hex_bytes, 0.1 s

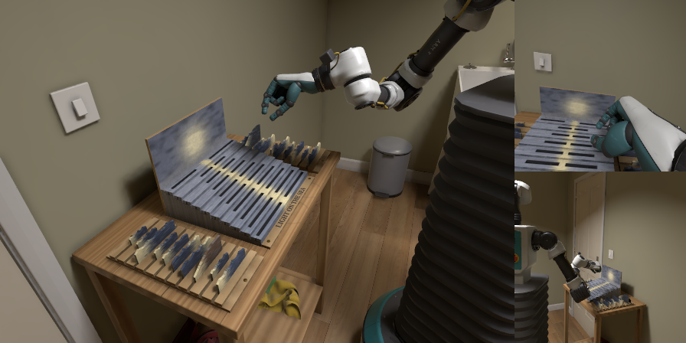R 16 284 759, -59 78 -20, -68 -36 64, 5, tips 15 33 125, 16 61 125, 6 44 75, -10 40 66, -21 39 60. Base. Camera 1354, -3 52 86, 100 6 0

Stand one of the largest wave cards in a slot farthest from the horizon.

6E483687181E6BA7DAF30800800800800800800800800800800800800800800800800800800
